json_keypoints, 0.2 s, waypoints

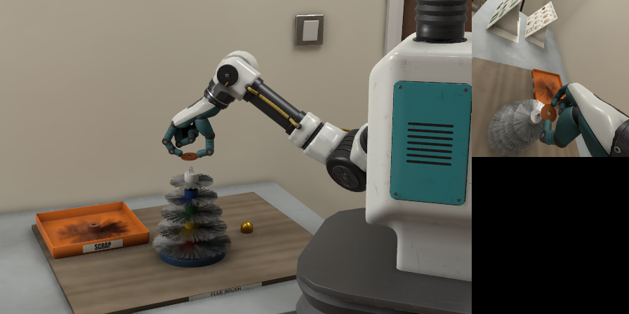R 546 -408 990, 0 0 -100, 98 19 0, 18, tips 17 23 107, 18 68 108, 6 45 62, -10 43 56, -22 41 51. Base. Camera -97 1001 1468, 34 -89 -29, -93 -36 0
{"arm": {"points": [545.3, -408.5, 1109.7, 526.9, -412.0, 989.6, 564.5, -404.6, 989.8], "thumb": [17.2, 23.1, 107.4], "index": [17.6, 68.1, 108.3], "middle": [6.1, 44.7, 62.4], "ring": [-9.8, 43.2, 56.5], "little": [-22.0, 41.2, 51.2]}, "base": [0.0, 0.0, 0.000]}

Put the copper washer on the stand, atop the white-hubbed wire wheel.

{"arm": {"points": [544.8, -417.5, 1101.9, 533.8, -419.9, 981.8, 556.8, -416.0, 981.9], "thumb": [17.2, 32.5, 103.8], "index": [19.3, 57.1, 103.3], "ring": [-9.9, 43.3, 56.2], "little": [-21.6, 41.3, 51.8]}}
